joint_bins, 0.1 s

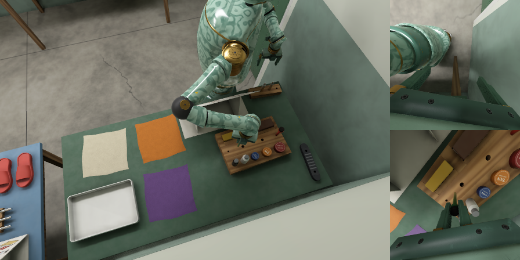R joints 92 119 -104 134 -127 91 -105, 206 -478 959, 0 1 -100, 100 6 0, 17. L joints 26 40 -61 135 87 -132 53, 255 153 847, 0 0 -100, 93 36 0, 110. Torso joints 359. Base. Camera 106 -910 2000, -12 37 -92, 95 31 0

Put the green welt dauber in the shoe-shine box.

125 134 126 124 132 121 117 22 128 128 128 128 128 128 128 255 128 128 128 128
